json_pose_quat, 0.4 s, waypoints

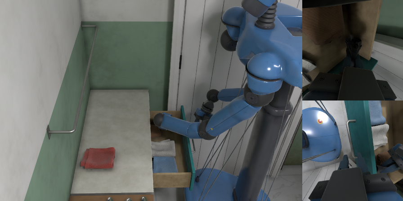R 203 -164 740, 36 27 -89, 93 -1 37, 28. L 355 -269 704, -30 -67 -68, -28 -62 74, 15. Base. Camera 543 1187 2014, -4 -79 -62, -100 4 2
{"right": {"position": [0.203, -0.164, 0.740], "rotation": [0.038, 0.673, 0.702, 0.229], "gripper": 0.028}, "left": {"position": [0.355, -0.269, 0.704], "rotation": [0.393, 0.895, -0.195, -0.084], "gripper": 0.015}, "base": [0.000, 0.000, 0.000]}

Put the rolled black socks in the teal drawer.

{"right": {"rotation": [0.038, 0.673, 0.702, 0.230]}, "left": {"position": [0.355, -0.273, 0.699], "rotation": [0.398, 0.891, -0.199, -0.089], "gripper": 0.011}}
